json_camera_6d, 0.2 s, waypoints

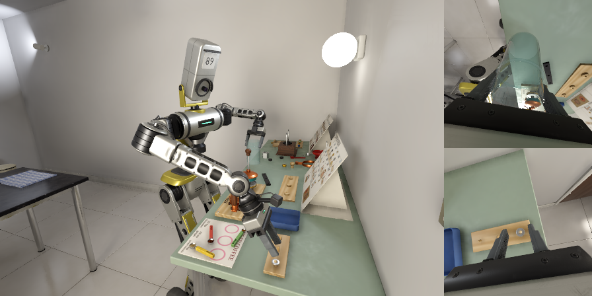R 151 279 626, 50 86 4, -37 26 -89, 42. L 199 -18 1408, -27 95 -16, 80 13 -59, 88. Base. Camera 1314, -5 -97 -26
{"right": {"position": [0.151, 0.279, 0.626], "rotation": [0.780, -0.433, -0.451, -0.371, 0.261, -0.891], "gripper": 0.042}, "left": {"position": [0.199, -0.018, 1.408], "rotation": [0.538, 0.284, 0.794, 0.800, 0.125, -0.587], "gripper": 0.088}, "base": [0.000, 0.000, 0.000]}

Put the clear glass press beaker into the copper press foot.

{"right": {"position": [0.152, 0.280, 0.626], "rotation": [0.780, -0.434, -0.451, -0.370, 0.261, -0.892], "gripper": 0.042}, "left": {"position": [0.194, -0.060, 1.381], "rotation": [0.545, 0.286, 0.788, 0.794, 0.125, -0.594], "gripper": 0.078}, "base": [0.000, 0.000, 0.000]}
